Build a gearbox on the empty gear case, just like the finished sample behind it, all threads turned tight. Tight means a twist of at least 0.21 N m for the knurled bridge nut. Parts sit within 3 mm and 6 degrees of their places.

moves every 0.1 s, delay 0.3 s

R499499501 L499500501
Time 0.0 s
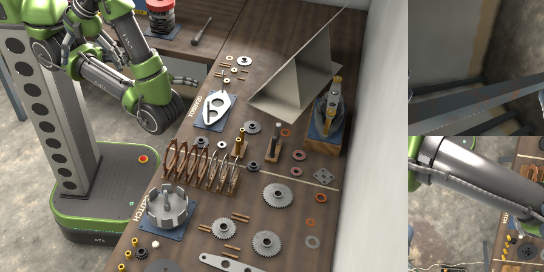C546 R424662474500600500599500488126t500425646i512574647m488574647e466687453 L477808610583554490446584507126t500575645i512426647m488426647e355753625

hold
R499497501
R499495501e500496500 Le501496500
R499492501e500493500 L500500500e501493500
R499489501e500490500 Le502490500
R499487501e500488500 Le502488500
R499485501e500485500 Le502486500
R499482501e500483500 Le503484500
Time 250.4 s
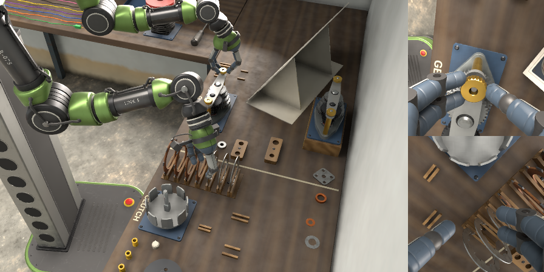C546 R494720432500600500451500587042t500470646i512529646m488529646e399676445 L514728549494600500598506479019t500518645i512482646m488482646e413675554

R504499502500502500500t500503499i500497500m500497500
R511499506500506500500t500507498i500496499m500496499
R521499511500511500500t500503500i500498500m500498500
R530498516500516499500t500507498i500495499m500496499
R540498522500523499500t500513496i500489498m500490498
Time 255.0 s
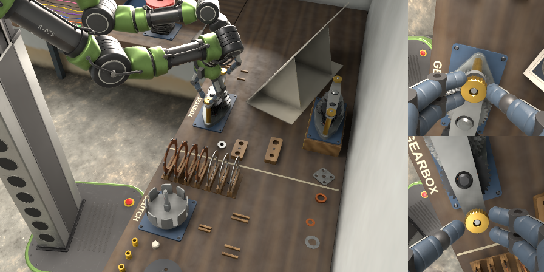C546 R499726510502600499585498447028t500477645i512522647m488522647e434658468 L514728549494600500598506479019t500518645i512482646m488482646e413675554

R499501500
hold
hold
R499499499500501500500t500505500i500495500m500494500 L499500500500501498500
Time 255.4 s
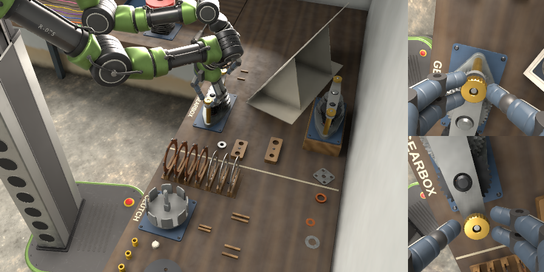C546 R499728510502600499585498447030t500476646i512523647m488523647e435657468 L514728549494600500598506479019t500518645i512482646m488482646e413675554

L498500500500501497500t500490497m500510496
R499499499500502500500t500505500i500495500m500494500 L498500500500502497500
Rt500501500i500495500m500494500
R499499500500502500500i500495500m500499500 L499500500500502499500
Ri500495500m500499499
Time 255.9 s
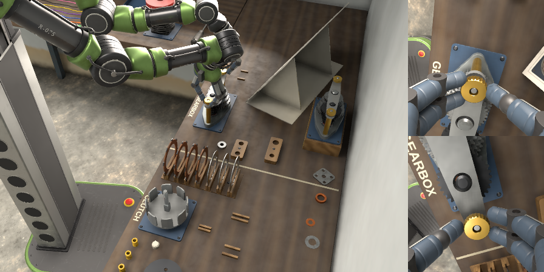C546 R499728510502600499584498446023t500479646i512519647m488519647e434658468 L514728549496600500597504478019t500518645i512482646m488482646e412676554

R499500500500502500500t500506498i500497499m500494498 L499500500500502500500
R499500500500505500500t500511496i500495497m500490496 L499500500500505500500
R498499500500519499500t500511496i500494497m500490497 L500500499500518500500i500509497m500509497
R499499500500536499500 L500499499500534500500
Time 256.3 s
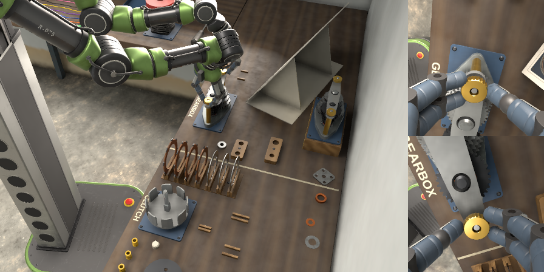C546 R499728510502600499583498445022t500479646i512516647m488519647e434658467 L514728549497600500597503476019t500519645i512482646m488482645e412676554

R499498500500548500500 L500499499500546500500
R499498500501553500500 L499499499499551499500
R500498501501554500500 L499499499499553499500
R500498501501555500500t500510497i500493498m500489497 L499499499499554499500
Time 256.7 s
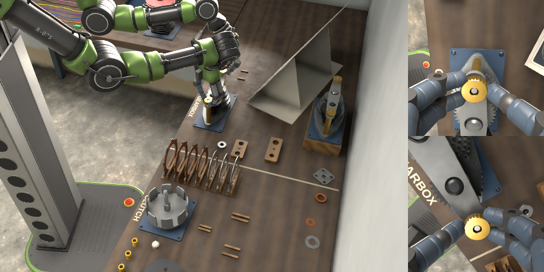C546 R499728510502600497560497420019t500481645i512516646m488518647e429662465 L514728549497600502585504448019t500519645i512482646m488483645e414675555

R500498501501555500500t500512496i500492497m500488496 L499499499499554500500
R500498501501555499500t500509498i500494498m500490497 L499499499499554500500
R500498500500555499500t500509497i500492497m500489496 L499500500499553500500
R499499500500552499500t500510497i500491497m500487496 L499500500499550500500
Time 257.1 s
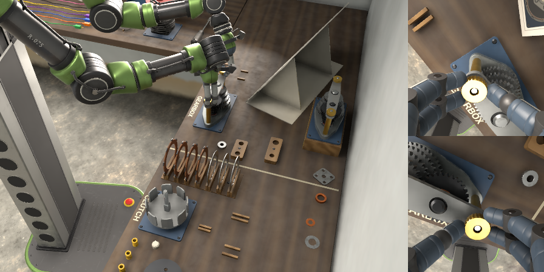C546 R500728510499600497501497400019t500481645i512516646m488519647e420667461 L513728549499600503539503408019t500519645i512482646m488483645e421673556

R499499500501537499500t500512495i500490496m500486495 L499499500499536500500
R499498501501520499500
R499498501 L499500500500508500500
hold
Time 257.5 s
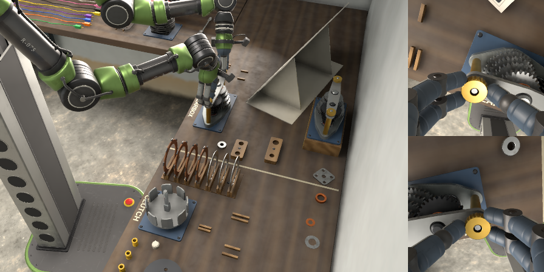C546 R500728510498600498445497416019t500481645i512517646m488518647e413671459 L513728549500600502484502401019t500519645i512482646m488483645e429670557

L499500500500501500500
hold
Rt500506498i500495498m500493498 Lt500494499i500505499m500504499
Rt500501500i500499500m500499500 L500500500500499500500t500501500i500501500m500501500
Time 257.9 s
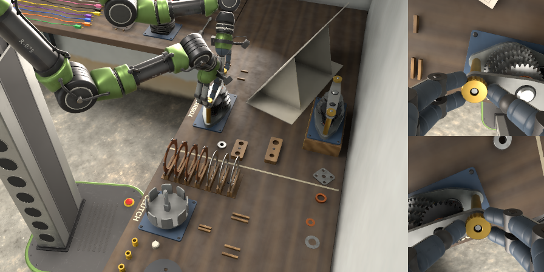C546 R500728510499600499440498420019t500482645i512517646m488518647e412671459 L513728549500600502478502403019t500519645i512482646m488483645e430670557

R498498502499488500500t500498500i500501500m500501500 L500499499500487500500t500501500i500498500m500498500
R498498502499469500500t500497500i500502500m500502500 L500499499500466500500t500502500i500497500m500497500
R498498501499451500500t500496500i500503500m500503500 L500499499500448500500t500502500i500496500m500497500
R498499500500441500500i500503499m500504499 L500499499500437500500i500498500
R498499500501438500500 L500499499500434500500
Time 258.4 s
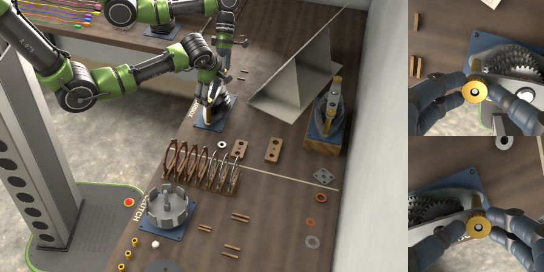C546 R500728510499600498445498416022t500480645i512519647m488520648e412671459 L513728549500600502485502401023t500521646i512481646m488481646e430670557

R497499499501438500500 L501499499500433500500t500502500
R498499499501438500500t500499500i500501500 L500499500500433499500i500499500m500499500
R498499498500438501500m500499500 L499500500501433499500
R498499499500438501500t500499500m500499500 L498500499500445499500i500498501m500498501
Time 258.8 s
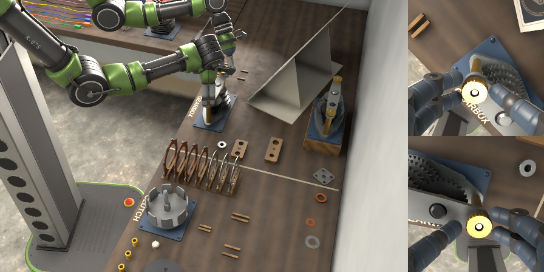C546 R499728511501600497508497400029t500477645i512522646m488524647e419668461 L514728549497600502553503416027t500523646i512479646m488479646e421673556

R499500499500439501500 L499500499500466498500
R499500499500450501500i500501500
R499499499500469501500
L499499499500499500500
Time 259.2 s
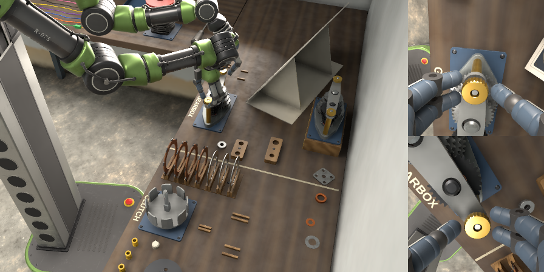C546 R499728510503600498578497438030t500476645i512523646m488524647e432659466 L514728549497600500597503475030t500524646i512477647m488477646e412676554

R499499499500495500500
R499499499
hold
hold
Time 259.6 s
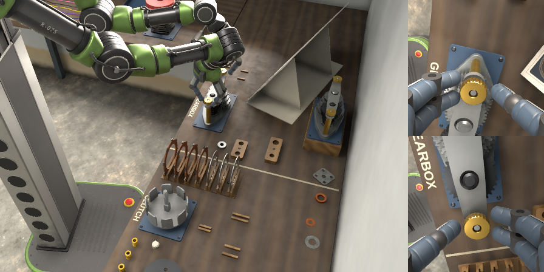C546 R499728510502600499592497461031t500476645i512524646m488524647e436656469 L514728549497600500598503479030t500524646i512477647m488477647e411676554

R498499499500501500500t500504500i500496500m500495500 Lt500495500i500505500m500504500
R498499499500502500500t500505500 L498499499500501500500t500494500m500505500
Ri500496500m500494500 Lt500494500i500506500m500505500
R499499499500502500500t500505500i500496500m500494500 L498499499500502500500t500494500i500506500m500505500
Rt500499500i500496500m500499500 L498499499500502500500t500498499i500501499m500501499
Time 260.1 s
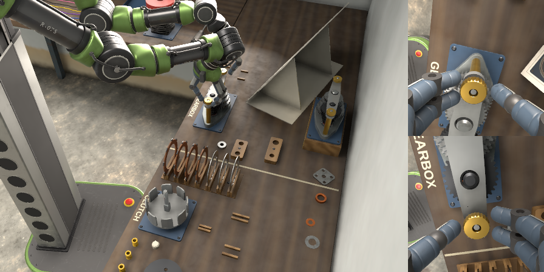C546 R499728510502600499592497461027t500477645i512522646m488522647e436656469 L514728549497600500598503479026t500522646i512479647m488478647e411676554

R499499499501502500500t500499500i500496500 L499499499500502500500t500493497i500504498m500504498
Rt500504499i500499500m500496499 L499500499500502500500t500488495i500508497m500508497
R498499499500505499500t500510497i500497499m500492498 L499499499500505500500t500485494i500510497m500510497
R498499500500519499500t500512496i500495498m500491497 L499498499500519500500t500487495
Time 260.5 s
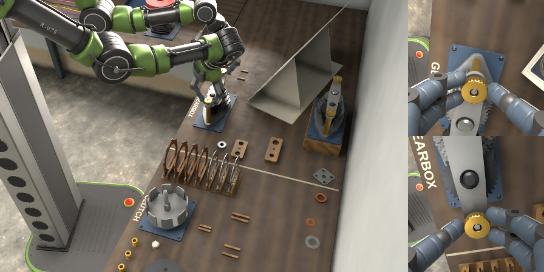C546 R499728510502600499591498460022t500479646i512518647m488519647e436656469 L514728549497600500597503477021t500520646i512481647m488481647e411676554

R498499500500536500500 L499498498500536500500
R499499500500548500500i500494498m500491497 L499498498500548500500
R499499500500553500500 L498498498500553499500
R499499500501555500500m500490497 L498498498499555499500
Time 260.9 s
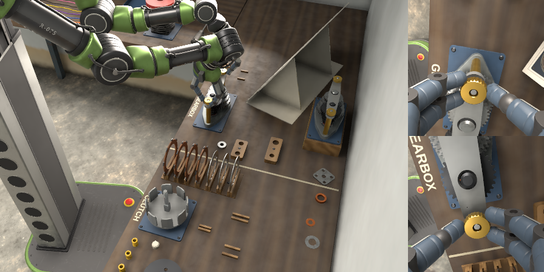C546 R499728510503600498586497448020t500481645i512518646m488518647e433659467 L514728549497600500594503465019t500518645i512482647m488482646e413675554

R499498500501555500500i500493498 L498498499499555499500
R500498501501555500500t500511497 L498498499499555500500
R500499501501555500500 L498498499499555500500
R500499500501555499500t500511496i500493497m500489496 L498498500499555500500
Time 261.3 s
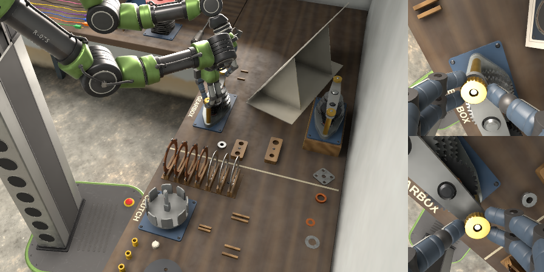C546 R499728510501600497540497409019t500481645i512518646m488518647e424665462 L514728549498600502557503418019t500518645i512482647m488482646e419674556

R499499499501552499500i500492497 L498498500499553500500
R499499500501537499500 L498498500499538500500
R499499500t500511496
L499498500500507500500
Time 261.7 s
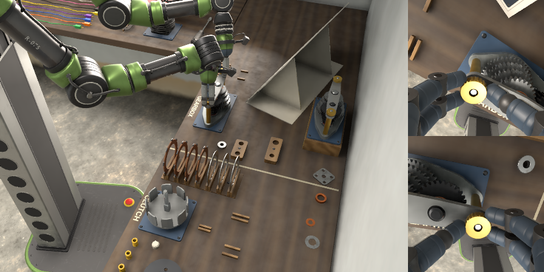C546 R500728510499600497485497401019t500482645i512518647m488518647e418669460 L513728548499600502504502400019t500518645i512482647m488482646e426671557

Rt500512496i500491497m500487496
hold
hold
Rt500506498i500495499m500494498 L499498500500499500500t500494498i500505499m500505499
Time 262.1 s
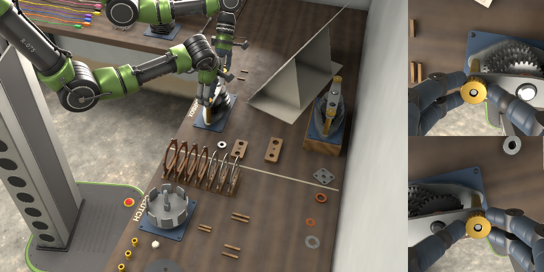C546 R500728510499600498454498411019t500482645i512518646m488518647e413671459 L513728548500600502471502404019t500518645i512482647m488482646e432669557

R499499500500495500500t500499500i500499500m500499500 L499498500500495500500t500499500i500501500m500501500
R498498500499476500500t500498500i500501500m500501500 L499497499500476500500t500501500i500499500m500499500
R498498501499455500500t500497500i500503500m500502500 L500497499501455500500t500502500i500497500m500497500
R498498501500439500500t500497500i500504500m500504500 L500497499501439500500t500503500i500496500m500496500
R498498500501433500500t500497500m500504500 L500498499500432500500t500503500i500496500
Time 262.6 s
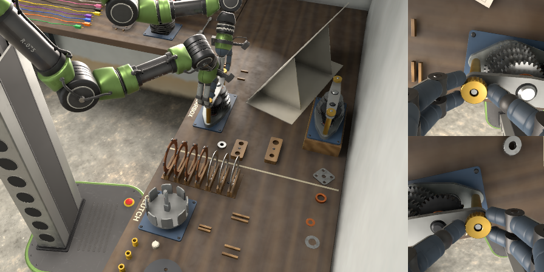C546 R500728510499600498462497408022t500480645i512519647m488519647e414670459 L513728549500600502479502402022t500520646i512481647m488481647e431670557

R498498499501430500500 L500498499500430499500
R498499498501430500500m500502500 L500499499500430499500t500502500
R498499498500430501500t500499500m500501499 L499500500500430499500
R498500498500434501500 L499501500500434499500
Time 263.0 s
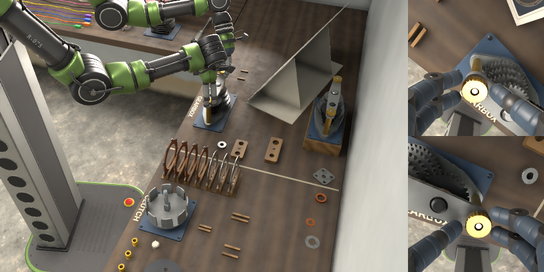C546 R499728510501600497524496403028t500477645i512523647m488523647e421667461 L514728549498600503541503409028t500523646i512477647m488477647e423673557

R499499499500453501500 L499500500500453498500
R498499500501474501500 L500499499500475498500
hold
hold
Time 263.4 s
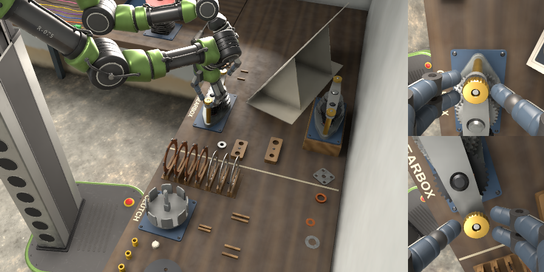C546 R499728510503600499589497454030t500476645i512523647m488524647e435657468 L514728549496600500596504471030t500524646i512477647m488477647e412676554

R499499499 L498499498500499500500
hold
L499500499
hold
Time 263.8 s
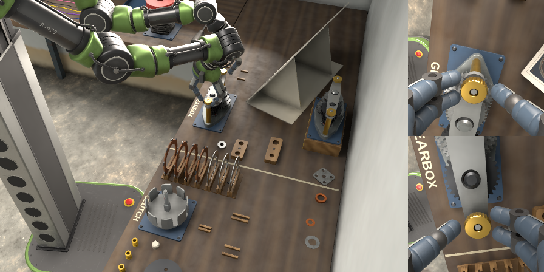C546 R499728510502600500592498462030t500476645i512523647m488524647e436656469 L514728549497600500598503479030t500524646i512477647m488477647e411676554

hold
R499499499500501500500t500505500i500494500m500495500 L499499500500501500500t500494500i500506500m500506500
hold
R499499499500502500500t500505500i500494500m500495500 L498499499500502500500t500494500i500506500m500506500
Rt500502500i500494500m500495500 Lt500499500i500506500m500501500
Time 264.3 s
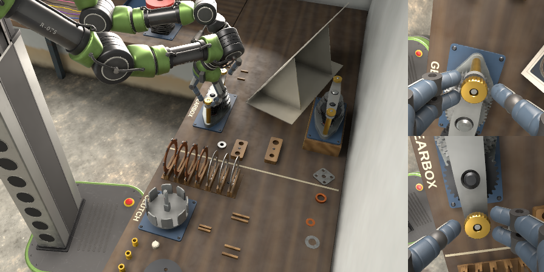C546 R499728510502600500592498461029t500477645i512522647m488523647e436656469 L514728549497600500598503479028t500523646i512477647m488478647e411676554

R499500499500502500500t500499500i500499500m500495500 L499499499500502500500t500496499i500503499m500503499
R499500499500502500500t500503499i500497499m500499500 L499499499500502500500t500491496i500506497m500507497
Rt500509497i500494497m500496498 L499499499500502500500t500489496i500507497m500508497
R498499499500505500500t500513495i500491496m500493497 L499499499500505500500
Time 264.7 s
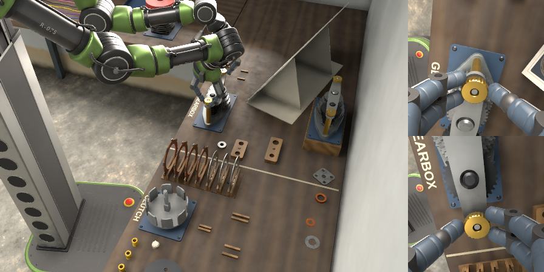C546 R499728510502600499591498460022t500479646i512518648m488518647e436656469 L514728549497600500597503477021t500520646i512482648m488481647e411676554

R498499500500519500500i500491497 L499498499500519500500
R498499500500536500500m500493497 L499498498500536500500
R499498500500548500500m500492497 L499498498500548500500i500508497
R499498500500553500500i500490497 L499498498500553499500
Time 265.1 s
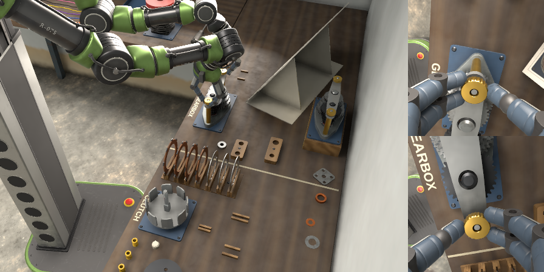C546 R499728510502600499588498453019t500481645i512517647m488518646e435657468 L514728549497600500595503470020t500519645i512482647m488482647e412676554

R499498500500554500500 L499498498499555499500t500489496m500508497
R499498500501555500500t500512496m500491497 L498498499499555499500
R499498500501555499500 L498498499499555499500
R499498500501555499500i500489496 L498498499499555500500
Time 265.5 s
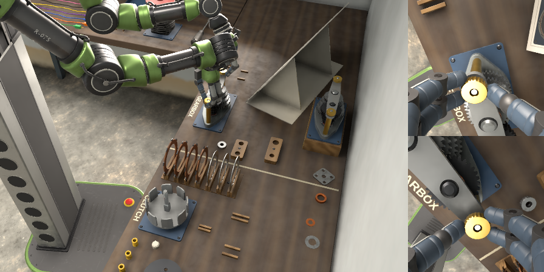C546 R499728510501600497548497412019t500481645i512517647m488518646e427663463 L513728549497600502563503422019t500519645i512482647m488482647e417674556

R499499500500555499500 L498498499499555500500
R499499500501552500500 L498498499499552500500
R499499500501537500500 L498498500499537500500
L499498500500520500500t500489496i500509497m500509497
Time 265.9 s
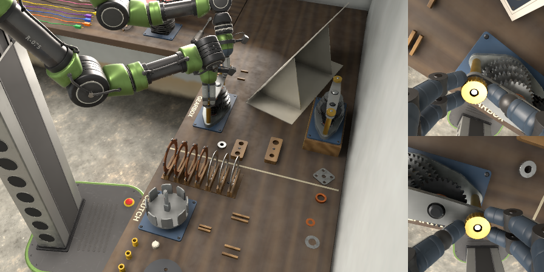C546 R500728510500600497485497401019t500481645i512517647m488518646e417669460 L513728549499600502504502400019t500519645i512482647m488482646e426671557

L499498499t500488496
hold
Li500510497
Lm500510497
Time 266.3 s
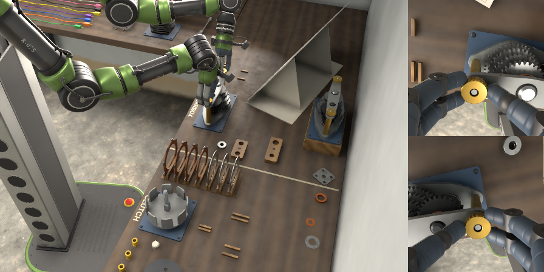C546 R500728510499600498455498411019t500482645i512517647m488518646e414670459 L513728549500600502472502404019t500519645i512482647m488482646e431669557

Lt500488495
hold
Lt500487495i500511496
L499497500
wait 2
Rt500508497i500491497m500492497 Lt500491496i500508497m500508497
R498498500500495500500t500503499i500497499m500497499 L499497500500496500500t500497499i500503499m500503499
R498497500500476500500t500499500i500501500m500501500 L499496499500477500500t500501500i500499500m500499500
R498497501499454500500t500498500i500502500m500502500 L499496499500455500500t500502500i500498500m500498500
R497497500500438500500t500497500i500503500m500503500 L500496499500439500500t500502500i500496500m500497500
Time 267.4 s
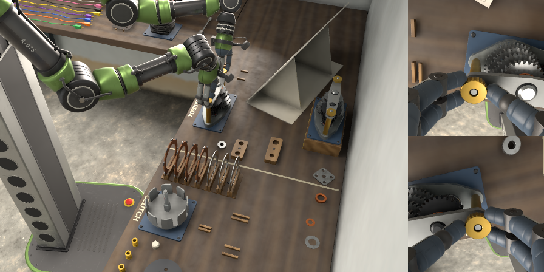C546 R500728510499600498454498411019t500482645i512518647m488519646e413671459 L513728549500600502472502404019t500519645i512482647m488482647e431669557

R497498500500432500500t500497500m500503500 L500498499500432500500t500503500i500496500m500496500
R497498499501430500500t500498500i500502500 L501499499500430500500
R498499498501430501500i500503500 L500499499500430499500i500497500
R499500498501430501500t500499500 L499500500500430499500t500501500i500499500
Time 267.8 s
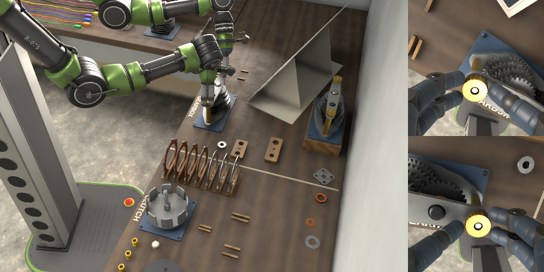C546 R499728510501600496514496401026t500478645i512521647m488522646e421667461 L513727549498600503532503405026t500522645i512479647m488478647e423673557

R499501498500434501500i500501499m500501500 L498501500500434499500t500501500
R499500499500453501500t500498500 L499501499500453498500
R498499500500474501500 L499499499500474498500
L499499499
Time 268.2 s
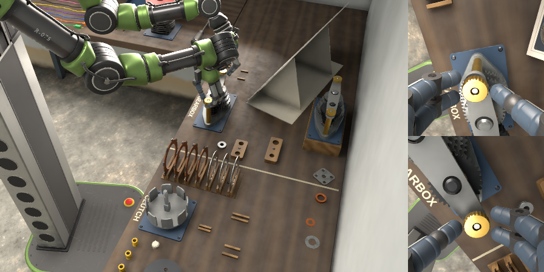C546 R499728510503600498581496442029t500477645i512524647m488523646e433659467 L513728549496600501590504458030t500524645i512477647m488476647e413675554

hold
hold
hold
R500499499500501500500t500504500i500496500m500495500 L499499499500501500500t500495500i500506500m500506500
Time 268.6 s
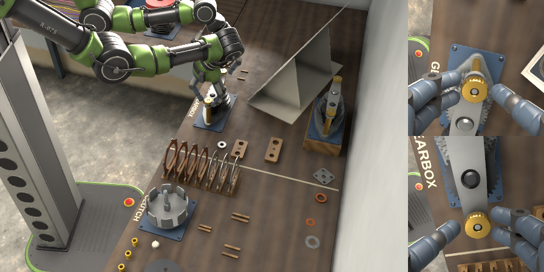C546 R499728510502600499592497462031t500475645i512523646m488523647e436656469 L514728549497600500598502479031t500524646i512477647m488476647e411676554

R500499499500502500500
Ri500496500m500495500 L499499499500502500500t500495500i500506500m500506500
R499499499500502500500t500504500i500496500m500495500 Lt500495500i500506500m500506500
R498499499500502500500t500499500i500496500m500495500 L499499499500502500500t500497499i500503499m500503499
Ri500496500m500499500 L499499499500502500500t500493497i500506497m500506497
